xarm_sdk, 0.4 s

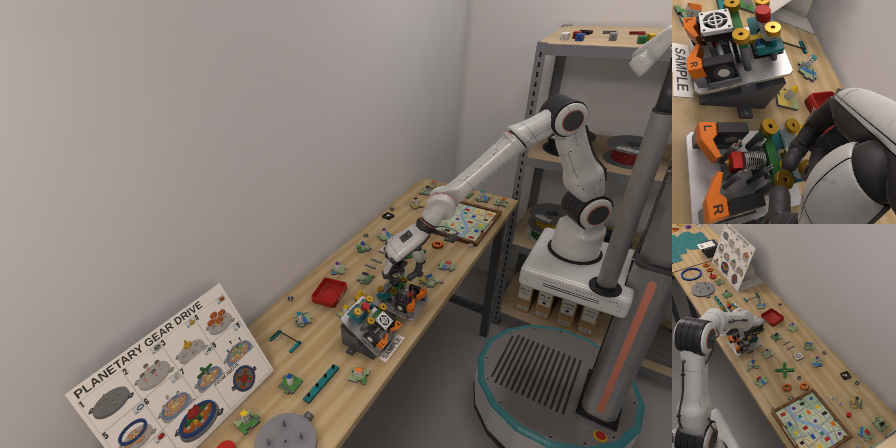R 475 460 69, -1 -1 -100, 64 77 -1, 8, tips 26 46 155, 25 89 157, 9 62 105, -14 57 94, -30 55 85. Base. Camera -59 1420 1004, 54 -65 -54, -80 -60 -8
arm.set_servo_cartesian([475.3, 459.7, 68.7, -179.4, 0.0, 140.5])
arm.set_gripper_position(52)
arm.move_thumb(25.7, 46.3, 154.8)
arm.move_index(25.1, 89.5, 157.0)
arm.move_middle(9.3, 62.2, 104.9)
arm.move_ring(-13.7, 56.9, 93.7)
arm.move_little(-30.3, 55.3, 84.8)
base.move(0.0, 0.0, 0.0)

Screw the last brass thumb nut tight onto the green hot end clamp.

arm.set_servo_cartesian([478.3, 463.6, 68.0, -179.6, -0.3, 151.1])
arm.set_gripper_position(54)
arm.move_thumb(24.7, 44.8, 154.8)
arm.move_index(25.1, 87.3, 155.6)
arm.move_middle(9.3, 62.2, 105.0)
arm.move_little(-30.0, 55.3, 84.9)
base.move(0.1, -0.3, 0.0)
